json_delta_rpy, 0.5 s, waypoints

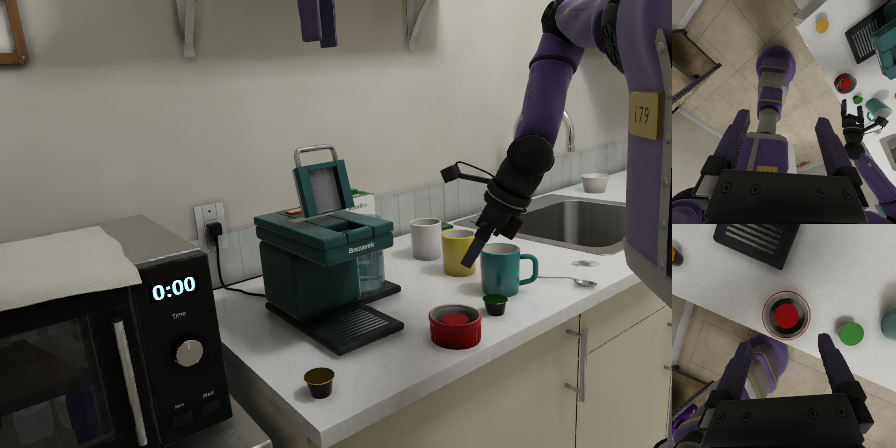R 215 -337 1072, 47 -13 -87, -26 -97 0, 68. L 378 -41 1403, 0 0 -100, 0 -100 0, 68. Camera 268 480 1340, 20 -95 -25, -98 -19 -9

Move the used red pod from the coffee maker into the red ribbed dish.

{"right": {"position": {"x": -2.5, "y": -0.7, "z": 5.9}, "rotation": {"roll": 0.1, "pitch": 0.0, "yaw": 0.1}}, "left": {"position": {"x": -0.6, "y": -0.9, "z": 0.2}}}
